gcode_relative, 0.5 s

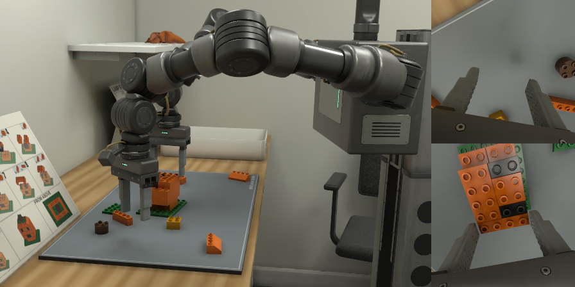R 566 15 884, 0 0 -100, 95 -32 0, 66. L 630 290 866, 0 0 -100, 65 -76 0, 61. Base. Camera 534 1391 1242, -7 -98 -20, -100 6 2

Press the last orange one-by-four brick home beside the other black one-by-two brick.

T1 G91 G1 X-0.7 Y-15.5 Z11.7 A0.0 B0.0 C-0.7 S61.2
T2 G91 G1 X13.2 Y-41.3 Z-8.5
